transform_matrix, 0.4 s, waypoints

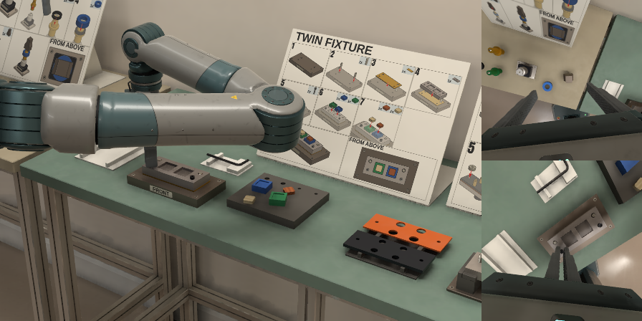R 377 -361 54, 0 0 -100, -94 -35 1, 9. L 672 37 284, 0 0 -100, 0 -100 0, 128. Camera -1098 -820 817, 88 16 -45, 17 -98 -1
right matrix: 0.354 -0.935 -0.005 0.377 -0.935 -0.354 -0.001 -0.361 -0.001 0.005 -1.000 0.054; gripper: 0.009
left matrix: 1.000 0.000 -0.002 0.672 0.000 -1.000 0.002 0.037 -0.002 -0.002 -1.000 0.284; gripper: 0.128

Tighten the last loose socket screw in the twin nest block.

right matrix: 0.267 -0.964 -0.003 0.377 -0.964 -0.267 -0.003 -0.361 0.002 0.004 -1.000 0.054; gripper: 0.000
left matrix: 1.000 0.000 -0.001 0.672 0.000 -1.000 0.001 0.037 -0.001 -0.001 -1.000 0.284
